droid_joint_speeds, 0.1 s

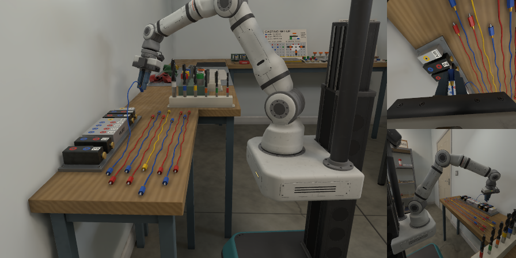R joints 35 27 85 23 65 -108, 589 -270 158, 26 25 -93, -88 46 -12, 13. Torso joints 362. Base. Camera 397 1028 411, -2 -94 -33, -100 3 -2

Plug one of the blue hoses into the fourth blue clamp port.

[0.09, -0.03, 0.29, 1.13, 0.11, -0.20, 1.00, 0.000, 0.000, 0.000, 0.00]
